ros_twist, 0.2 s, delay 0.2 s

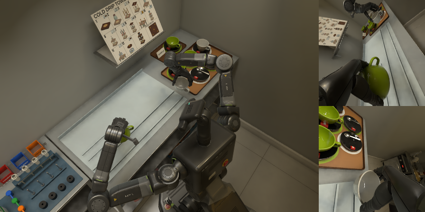R 480 -276 158, -12 21 -97, -49 -87 -12, 93, tips 16 -8 123, 21 106 124, 4 94 126, -13 92 122, -28 94 107. L 421 251 208, 25 15 -96, -52 86 0, 94, tips 15 8 124, 21 -102 125, 4 -99 126, -12 -98 122, -28 -106 101. Base. Camera -156 489 1284, 43 -39 -81, -66 -75 0

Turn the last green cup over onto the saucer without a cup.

right_twist: {linear: {x: -0.001, y: -0.003, z: 0.001}, angular: {x: -0.02, y: 0.01, z: 0.02}}
right_gripper: {position: 0.078}
right_thumb: {thumb_x: 0.000, thumb_y: 0.000, thumb_z: 0.000}
right_index: {index_x: 0.000, index_y: 0.000, index_z: 0.000}
right_middle: {middle_x: 0.000, middle_y: 0.000, middle_z: 0.000}
right_ring: {ring_x: 0.000, ring_y: 0.000, ring_z: 0.000}
right_little: {little_x: 0.000, little_y: 0.000, little_z: 0.000}
left_twist: {linear: {x: 0.000, y: 0.000, z: 0.000}, angular: {x: 0.00, y: 0.00, z: 0.00}}
left_gripper: {position: 0.079}
left_thumb: {thumb_x: 0.000, thumb_y: 0.000, thumb_z: 0.000}
left_index: {index_x: 0.000, index_y: 0.000, index_z: 0.000}
left_middle: {middle_x: 0.000, middle_y: 0.000, middle_z: 0.000}
left_ring: {ring_x: 0.000, ring_y: 0.000, ring_z: 0.000}
left_little: {little_x: 0.000, little_y: 0.000, little_z: 0.000}
cmd_vel: {linear: {x: 0.000, y: 0.000}, angular: {z: 0.00}}
